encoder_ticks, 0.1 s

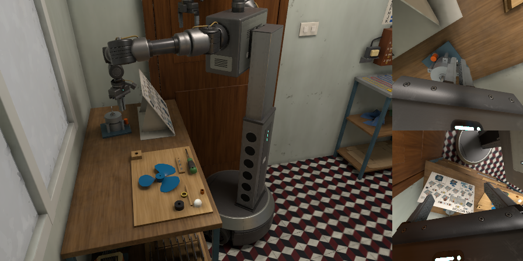R joints 145 -2 -92 109 -61 50 137, 311 45 533, -1 0 -100, -97 24 1, 110. L joints 91 59 -107 99 -75 -2 133, 480 447 178, 0 0 -100, -6 100 0, 8. Torso joints 848. Base. Camera -556 1379 842, 45 -73 -52, -85 -52 -2
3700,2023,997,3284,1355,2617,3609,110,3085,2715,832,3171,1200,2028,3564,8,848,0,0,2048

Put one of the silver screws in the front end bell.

3694,2021,1001,3286,1351,2612,3612,110,3052,2639,818,3076,1248,2032,3577,0,850,0,0,2048
